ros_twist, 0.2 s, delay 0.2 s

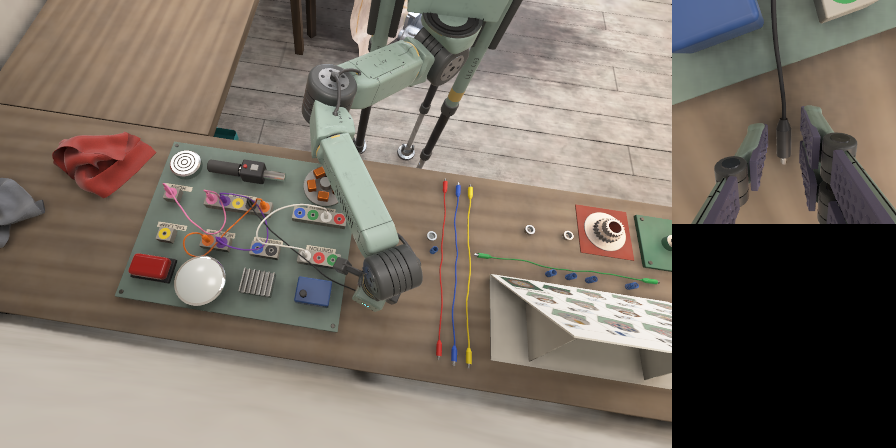R 808 -115 40, -2 -5 -100, -93 36 0, 23. Base. Camera 932 -192 772, -35 -1 -94, -12 99 4

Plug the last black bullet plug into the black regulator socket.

twist: {linear: {x: -0.002, y: -0.005, z: -0.036}, angular: {x: 0.14, y: -0.06, z: 0.00}}
gripper: {position: 0.023}
cmd_vel: {linear: {x: 0.000, y: 0.000}, angular: {z: 0.00}}
